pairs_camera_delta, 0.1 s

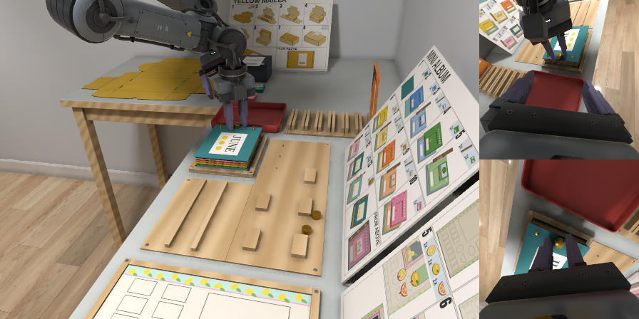R -8 -99 961, 6 85 52, 93 -23 28, 28. L -40 -211 1045, 26 88 -41, -89 38 25, 94. Base. Camera 463, -5 -86 -52

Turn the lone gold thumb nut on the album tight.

R: position x=+0 y=+1 z=+0 rotation rx=-0.6 ry=-8.8 rz=-5.3 | L: position x=+0 y=+0 z=+0 | base forward=+0 left=+0 turn_left=+0.0
